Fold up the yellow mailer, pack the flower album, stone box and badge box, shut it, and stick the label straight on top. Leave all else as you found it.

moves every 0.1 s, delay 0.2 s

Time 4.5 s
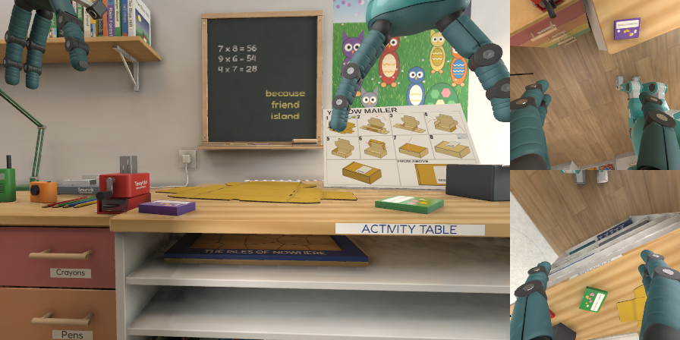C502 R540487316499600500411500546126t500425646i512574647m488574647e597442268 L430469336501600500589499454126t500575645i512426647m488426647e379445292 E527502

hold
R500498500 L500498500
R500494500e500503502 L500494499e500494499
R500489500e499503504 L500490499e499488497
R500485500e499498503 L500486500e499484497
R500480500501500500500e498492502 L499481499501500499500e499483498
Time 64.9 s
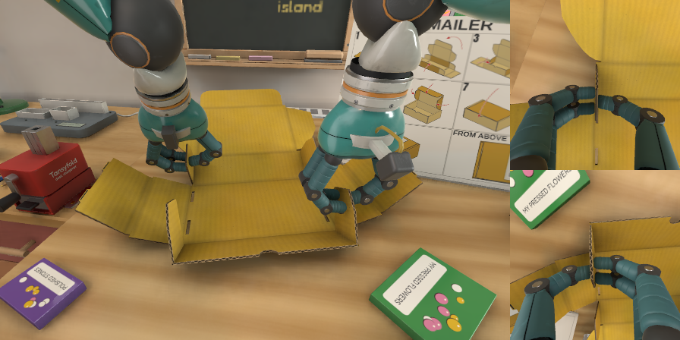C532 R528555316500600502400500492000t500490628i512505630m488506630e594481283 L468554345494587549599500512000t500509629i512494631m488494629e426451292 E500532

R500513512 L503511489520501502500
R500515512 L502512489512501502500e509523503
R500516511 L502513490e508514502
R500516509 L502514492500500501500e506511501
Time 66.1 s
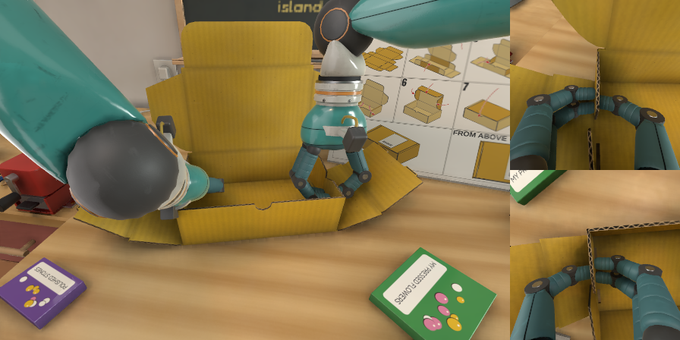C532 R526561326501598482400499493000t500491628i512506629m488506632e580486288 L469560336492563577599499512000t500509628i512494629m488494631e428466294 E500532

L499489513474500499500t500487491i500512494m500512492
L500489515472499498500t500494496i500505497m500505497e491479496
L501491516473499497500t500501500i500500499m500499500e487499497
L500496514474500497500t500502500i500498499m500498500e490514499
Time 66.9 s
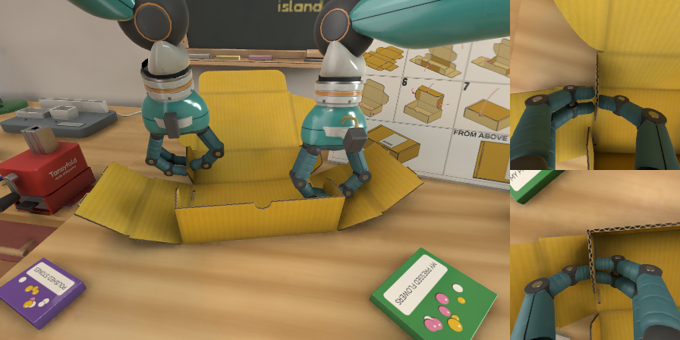C532 R527561326501598482400499493000t500491628i512506629m488505631e580486288 L469555343497598521599500513002t500511629i512492629m488492631e422458292 E500532

L500503502m500496500
L500501501499500500500i500498501
hold
hold
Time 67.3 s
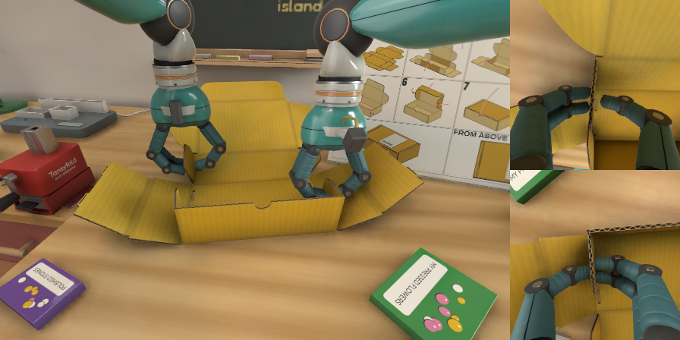C532 R526561325501598482400499493000t500491628i512506629m488505631e580485287 L469557345501600498599499512013t500516629i512486630m488485631e428467293 E500532

L498502502494499500500t500494500i500505500m500505500
Ri500488495m500483485 L498503502489497499500
L499503501492498499500m500505500
Lt500496500i500505500m500505500
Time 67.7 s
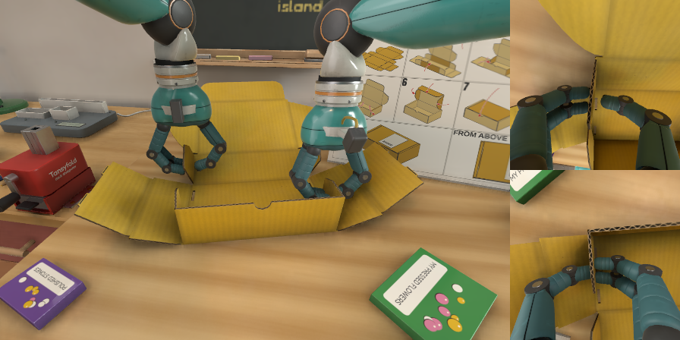C532 R527561326501598482400499493000t500491628i512506629m488505631e580486288 L468557345501600495599500512012t500515630i512486630m488486631e429468294 E500532

Lt500497500i500505500m500505500
L500501500501500500500t500497500i500505500m500505500
L500501499505500501500t500498498i500502499m500502499
L500502497510500501500t500492494i500506496m500506496
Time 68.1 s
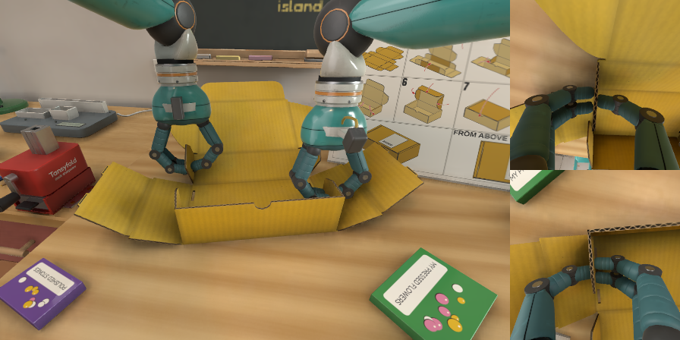C532 R527561326501598482400499493000t500491628i512506629m488505631e580486287 L468557345502599488599500514001t500510630i512492631m488492631e432471294 E500532

Rt500515492i500488495m500483484 L501503495516500502500t500487489i500510492m500510492
L501503493522500503500t500486489i500511492m500511492
L501503491525500503500t500486490i500512493m500512493
L500504490526500503500m500512494
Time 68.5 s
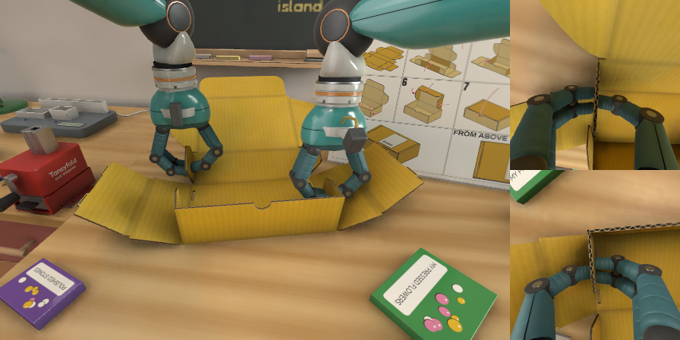C532 R527561326501598482400499493000t500491628i512506629m488505631e580486287 L468558344500600502599500514000t500508628i512493630m488493630e427466293 E500532

L500506490525500503500
L500507490525500503500
L500509491525500503500
Rm500483483 L501510492525500503500
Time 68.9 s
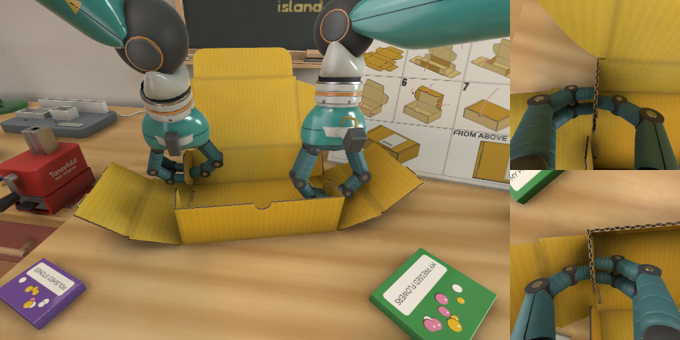C532 R526561326500598482400499493000t500491628i512505629m488505631e580486288 L469558342494592540599500514000t500508628i512493630m488493630e425455292 E500532

L501510494522500502500
L501509495517500502500e509525502
L501508497512500502500e510518502
L501508498508500501500
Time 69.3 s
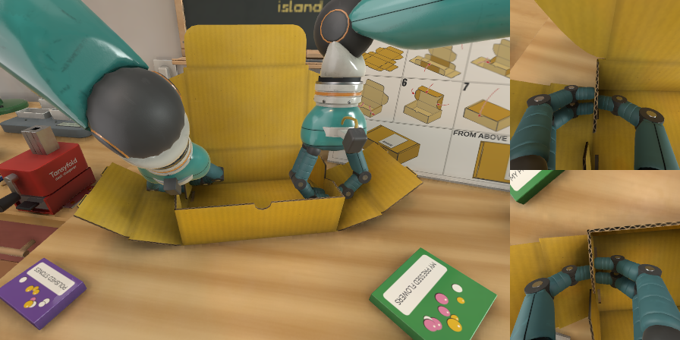C532 R527561326501598482400499493000t500491628i512505629m488505631e580486288 L469560340491571570599500513000t500508628i512493630m488493630e426463293 E500532

L500506498505500501500
L500505499504500501500
L501506499504499501500
hold
